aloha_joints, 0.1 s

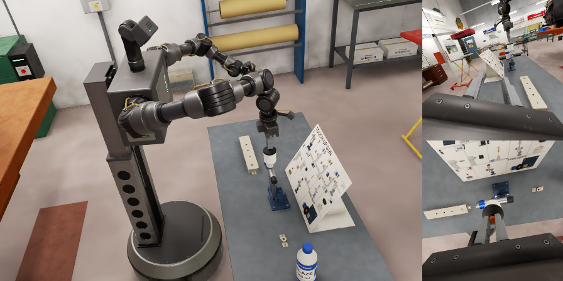R joints 116 24 -118 93 -72 23 145, 564 -223 1016, 0 0 -100, 19 -98 0, 13. L joints 68 61 -108 80 32 54 -125, 570 308 968, 27 -96 1, -85 -24 -47, 41. Torso joints 718. Base. Camera 482 -1408 1967, -10 79 -61, 99 3 -12
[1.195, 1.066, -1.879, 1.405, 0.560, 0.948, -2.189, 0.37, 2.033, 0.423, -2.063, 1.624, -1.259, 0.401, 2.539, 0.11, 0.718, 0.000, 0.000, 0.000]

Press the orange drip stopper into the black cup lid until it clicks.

[1.195, 1.066, -1.879, 1.405, 0.560, 0.948, -2.189, 0.37, 2.023, 0.427, -2.063, 1.628, -1.254, 0.391, 2.542, 0.06, 0.718, 0.000, 0.000, 0.000]
